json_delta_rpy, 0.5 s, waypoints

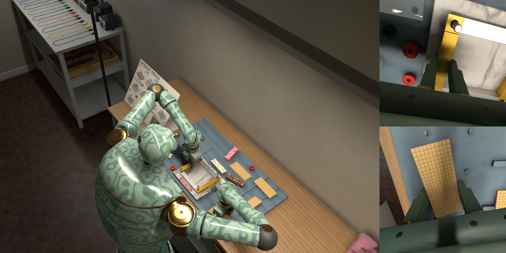R 338 -210 884, 0 0 -100, 98 19 0, 49. L 386 110 924, -1 0 -100, 0 -100 0, 19. Base. Camera -317 -775 2354, 43 55 -71, 80 -59 2

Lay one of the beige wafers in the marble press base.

{"right": {"position": {"x": -0.2, "y": 0.2, "z": -0.7}, "rotation": {"roll": 0.1, "pitch": -0.1, "yaw": 0.1}, "grip": 0.43}, "left": {"position": {"x": 1.2, "y": 1.6, "z": -10.0}, "rotation": {"roll": 0.1, "pitch": -0.7, "yaw": -0.3}, "grip": 0.29}, "base": {"forward": 0.0, "left": 0.1, "turn_left": 0.0}}
